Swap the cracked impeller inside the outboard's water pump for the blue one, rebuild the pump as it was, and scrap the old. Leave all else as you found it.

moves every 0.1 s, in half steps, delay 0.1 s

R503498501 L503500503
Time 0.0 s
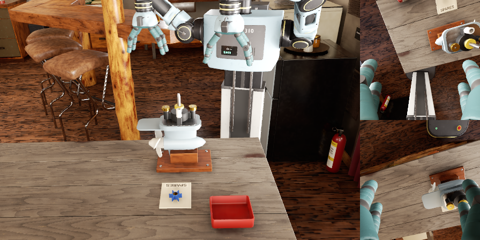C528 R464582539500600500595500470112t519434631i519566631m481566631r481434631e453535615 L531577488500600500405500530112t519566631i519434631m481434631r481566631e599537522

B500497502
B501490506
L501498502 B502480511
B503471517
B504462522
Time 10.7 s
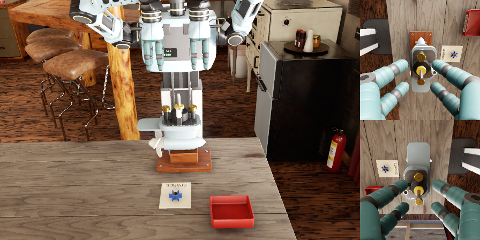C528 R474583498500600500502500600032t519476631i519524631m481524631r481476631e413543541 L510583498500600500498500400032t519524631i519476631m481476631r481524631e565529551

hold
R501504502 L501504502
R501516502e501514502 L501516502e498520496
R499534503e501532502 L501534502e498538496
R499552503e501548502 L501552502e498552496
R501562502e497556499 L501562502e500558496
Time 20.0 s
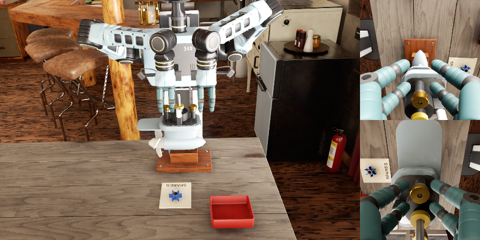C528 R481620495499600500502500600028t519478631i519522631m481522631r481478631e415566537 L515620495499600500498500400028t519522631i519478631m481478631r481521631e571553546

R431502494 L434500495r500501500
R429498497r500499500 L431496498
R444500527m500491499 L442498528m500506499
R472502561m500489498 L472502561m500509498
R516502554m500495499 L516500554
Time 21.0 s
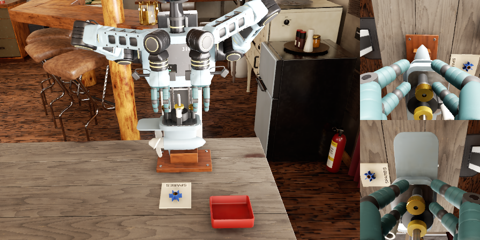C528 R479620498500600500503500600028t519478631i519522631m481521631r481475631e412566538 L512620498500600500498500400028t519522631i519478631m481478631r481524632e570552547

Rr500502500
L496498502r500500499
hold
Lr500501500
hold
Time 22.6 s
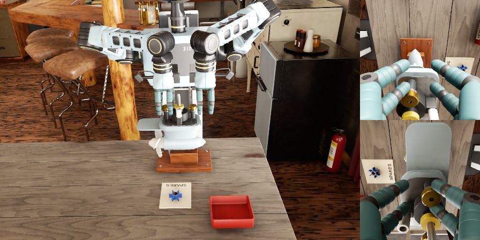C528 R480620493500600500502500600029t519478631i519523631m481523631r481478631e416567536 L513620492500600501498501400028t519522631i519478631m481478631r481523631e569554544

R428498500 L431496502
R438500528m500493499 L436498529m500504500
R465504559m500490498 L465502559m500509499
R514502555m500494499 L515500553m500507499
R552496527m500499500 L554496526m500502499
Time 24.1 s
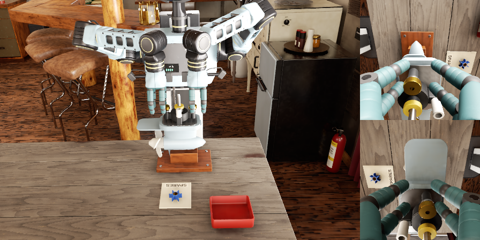C528 R474619494500600499502501600028t519478631i519522631m481530632r481478631e410568538 L507619494500600500497500400028t519522631i519478631m481470632r481521631e563554543

R516502554m500495499 L514500555m500507499
R550496528m500499500 L550496528m500502500
R569496513 L568496511e543496518
R569500506m500501500 L573500507m500499500
R556500477r500507499 L555500475r500490498
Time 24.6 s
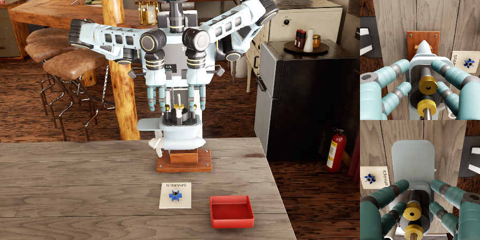C528 R475620500500600499503501600028t519478631i519522631m481522631r481471632e409566540 L509620499500600500498500400028t519522631i519478631m481479631r481530633e568552546

R526496445r500510498 L525498443r500489498
R484498450r500506499 L484498450r500496499
R451502478r500501500 L453502479501500497500r500499500
R433502493 L434502495r500501500
R429498497r500499500 L432498500
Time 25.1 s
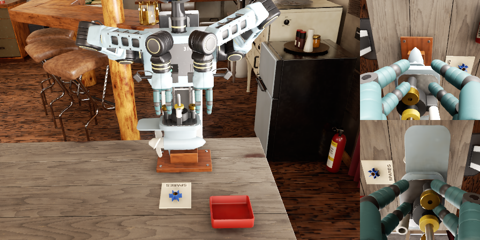C528 R478620494500600500502500600028t519478631i519522631m481528632r481479631e415567537 L511620493500600501498501400028t519522631i519478631m481475632r481521631e567554544

R444500527m500492499 L442498528m500506499r500501500
R472502561m500490498e459488527 L472502559m500509498r500501500
R516500554m500495499 L516500554
R550496528m500499500 L550496528m500502500
R567496512 L569496513e546496519
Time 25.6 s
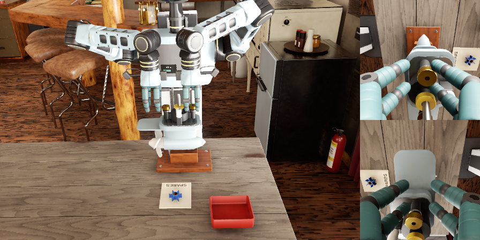C528 R471620500501600499502501600028t519478631i519522631m481521631r481478631e405566541 L504620500501600500498500400028t519522631i519478631m481479631r481522631e564552545

R567500507 L571500507m500499500
R552500479r500508499 L553500476r500490499
R524498445r500509499 L522498442r500491499
R482498449r500504499 L483498448r500497500
R453502477r500501500 L453502477
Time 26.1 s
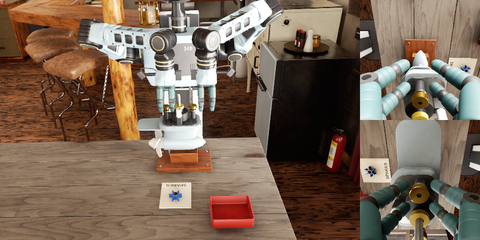C528 R481619496500600500502500600028t519478631i519522631m481522631r481478631e416566537 L515619495500600500498500400028t519522631i519478631m481478631r481521631e571553546

R436500494 L436502494r500501500
R431498498r500499500 L434498499
R446500526m500491499 L447500528m500507499
R474504560m500490498 L474502560m500510499
R516500554m500496499 L516500556
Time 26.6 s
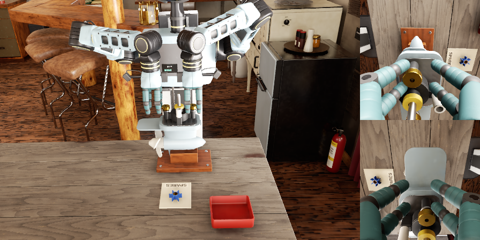C528 R470620495501600499502500600028t519478631i519522631m481523632r481478631e408568539 L503620495501600501498501400028t519522631i519478631m481476631r481522631e561554542

R548496529m500500499e530488493 L550496528m500502500e539488520
R567496512m500501500 L567496512m500499500
R568500511 L570500510m500499500
R555500500r500508499 L553500500r500490498
R527498481r500510499 L529498481r500491498
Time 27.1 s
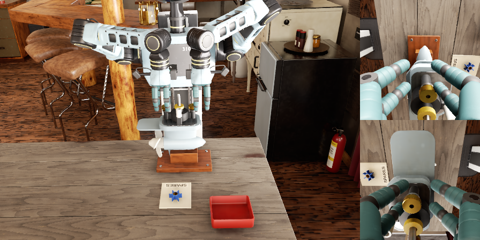C528 R479620500500600500502500600028t519478631i519522631m481521631r481472632e411565539 L512620500500600500498500400028t519522631i519478631m481478631r481526632e570551548

R504498474r500505499 L505498472r500497499
R497500479r500501500
Lr500501501
Rr500499500
Lr500501500
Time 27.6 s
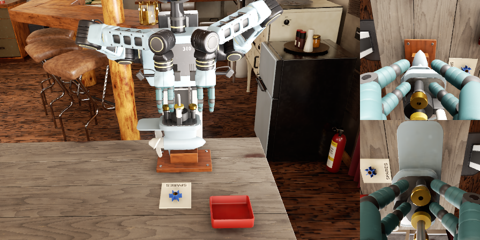C528 R481620497500600500502500600028t519478631i519522631m481522631r481479631e416566537 L514620496500600501498501400028t519522631i519478631m481478631r481521631e571553546

R500498504
hold
hold
R497500499 L497500499
R496500502
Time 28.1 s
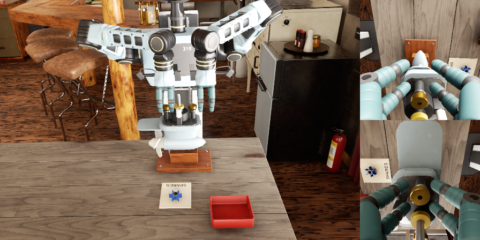C528 R481620497500600500502500600028t519478631i519522631m481522631r481478631e415566537 L514620496500600500498500400028t519522631i519478631m481478631r481522631e571553546

L496498502
R499500503
hold
hold
hold
Lt500502501i500497501m500498501r500502501
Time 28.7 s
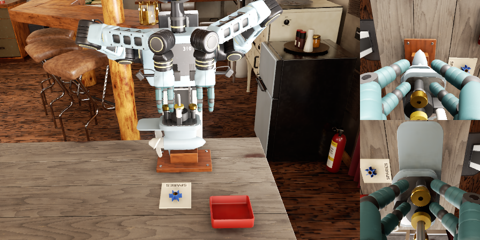C528 R481620497500600500502500600028t519478631i519522631m481522631r481478631e415566537 L514620496500600500498500400028t519522631i519478631m481478631r481522631e571553546

Lt500512503i500487503m500487503r500513503
Lt500528503i500471503m500471503r500528503
Lt500536499i500462500m500462500r500538500
Lt500531496i500467497m500467497r500533497
hold
hold
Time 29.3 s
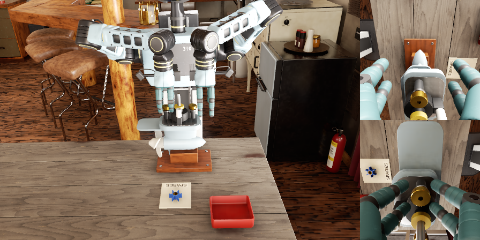C528 R481620497500600500502500600028t519478631i519522631m481522631r481478631e415566537 L514620496500600500498500400099t519559633i519443634m481443634r481556633e571553546

hold
Lt500501500
Rt500498501i500502501m500503501r500497501
Rt500488503i500513503m500513503r500487503
Rt500472503i500528503m500529503r500471503
Rt500464500i500537500m500538500r500462500
